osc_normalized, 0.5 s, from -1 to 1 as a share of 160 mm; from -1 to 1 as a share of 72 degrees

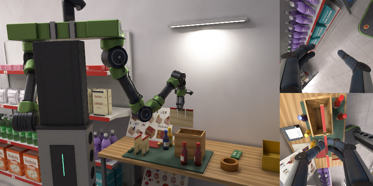R 387 -611 1112, -5 3 -100, -92 40 6, 1, tips 0 -10 144, 12 8 146, -12 8 146. L 256 246 968, 54 8 -84, -83 -12 -55, 59, tips 0 39 145, 12 -38 146, -12 -38 146. Base. Camera -1181 -481 1487, 98 10 -16, 9 -100 -3

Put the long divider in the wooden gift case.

[-0.046, -0.298, -0.123, 0.004, 0.008, -0.158, 1.00, 0.000, 0.000, 0.000, 0.000, 0.000, 0.000, 0.000, 0.000, 0.000, 0.000, 0.000, 0.000, 0.000, 0.000, 0.000, 0.05, 0.000, 0.000, 0.000, 0.000, 0.000, 0.000, 0.000, 0.000, 0.000, 0.000, 0.000, 0.000]
